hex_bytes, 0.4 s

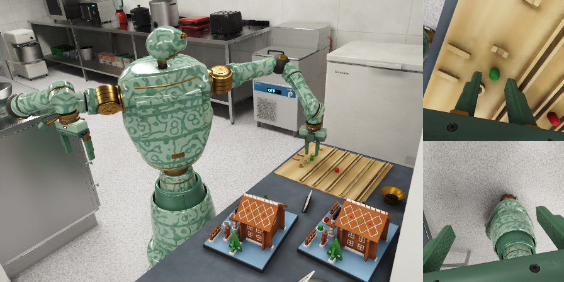R -501 548 1032, 0 100 0, -84 0 54, 110. L 386 823 1377, -1 100 0, 89 1 -46, 32. Base. Camera 871, -4 47 88, 100 9 0

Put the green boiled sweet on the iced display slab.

8008008008008008000008088108F5800800800B4A800800800
